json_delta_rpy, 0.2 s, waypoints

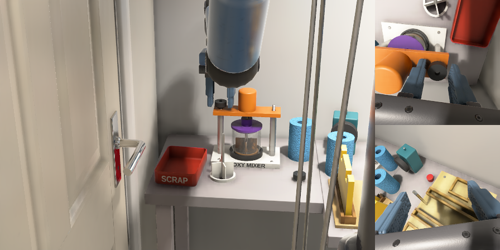R 581 -234 196, 60 49 -63, 63 -78 -1, 94. L 621 295 146, 0 0 -100, 9 100 0, 38. Base. Camera -775 181 666, 91 13 -38, 13 -99 -1

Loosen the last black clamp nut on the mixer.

{"right": {"position": {"x": -0.1, "y": -0.1, "z": 0.1}}, "left": {"position": {"x": -0.3, "y": 0.0, "z": -0.7}, "rotation": {"roll": 0.0, "pitch": 0.0, "yaw": -27.4}}}
